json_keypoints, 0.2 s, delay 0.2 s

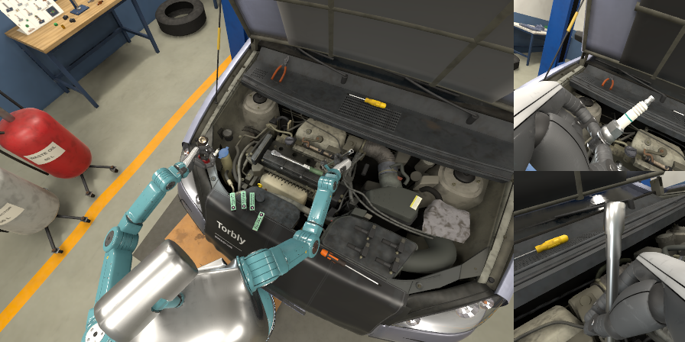R 439 -807 944, 84 -29 -46, -27 -96 11, 0, tips 11 39 126, 17 46 124, 6 45 61. L 535 -234 1168, -20 -86 -46, -96 26 -6, 2, tips 18 -34 106, 19 -57 107, 7 -45 63. Base. Camera -35 -241 2006, 46 -13 -88, -38 -92 -7
{"right": {"points": [338.0, -771.7, 999.2, 441.4, -797.2, 942.9, 435.9, -816.3, 945.0], "thumb": [11.3, 39.1, 125.6], "index": [17.5, 46.3, 123.9], "middle": [6.2, 45.1, 60.9]}, "left": {"points": [559.6, -130.5, 1223.6, 524.7, -231.1, 1167.2, 545.7, -236.8, 1168.5], "thumb": [17.8, -33.9, 106.3], "index": [18.8, -56.9, 107.1], "middle": [6.6, -44.6, 63.2]}, "base": [0.0, 0.0, 0.000]}

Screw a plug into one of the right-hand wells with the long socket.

{"right": {"points": [321.7, -736.5, 995.5, 427.1, -763.1, 943.6, 422.1, -782.1, 947.2], "thumb": [13.0, 56.4, 120.4], "index": [19.0, 38.1, 120.7], "middle": [6.4, 44.9, 62.8]}, "left": {"points": [559.1, -130.3, 1223.9, 525.2, -231.1, 1167.5, 544.4, -236.4, 1168.8], "thumb": [18.2, -39.3, 103.8], "index": [19.9, -50.8, 104.1], "middle": [6.6, -44.7, 63.2]}}
